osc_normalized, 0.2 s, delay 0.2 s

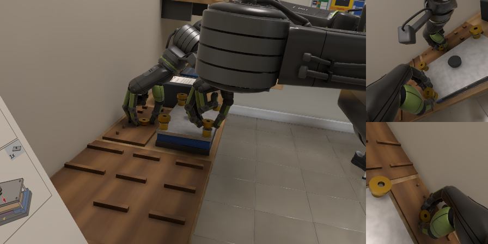R 557 -46 23, 0 0 -100, 87 49 0, 22, tips 15 26 124, 24 63 126, 7 64 125, -10 40 66, -21 39 59. L 389 36 78, 0 0 -100, -100 -7 0, 20, tips 14 -29 124, 24 -63 125, 6 -65 125, -11 -42 56, -22 -42 51. Base. Camera 330 717 327, 15 -92 -35, -98 -20 10

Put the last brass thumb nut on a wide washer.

[0.000, 0.000, 0.000, 0.000, 0.000, 0.000, 0.89, 0.000, 0.000, 0.000, -0.001, -0.015, -0.006, 0.002, -0.009, -0.001, 0.000, 0.000, -0.016, 0.003, 0.006, -0.010, 0.000, 0.000, 0.000, 0.000, 0.000, 0.000, 0.90, 0.000, 0.000, 0.000, 0.000, 0.000, 0.000, 0.000, 0.000, 0.000, 0.000, 0.000, 0.000, 0.000, 0.000, 0.000, 0.000, 0.000, 0.000]
